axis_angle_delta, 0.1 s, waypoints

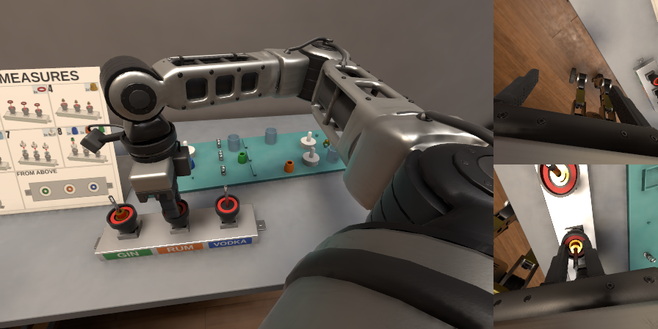R 362 -155 978, 0 0 -100, 78 -62 0, 24. L 452 251 1178, 0 0 -100, 0 -100 0, 110. Base. Head -47 41. Camera 97 -62 1283, 51 -56 -65, -74 -68 0

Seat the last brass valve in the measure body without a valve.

right position: -0.5 -1.1 6.4; rotation: -0.88 -0.42 0.22 0.2
base: 0.0 0.0 0.0
head: 0.6 -0.1
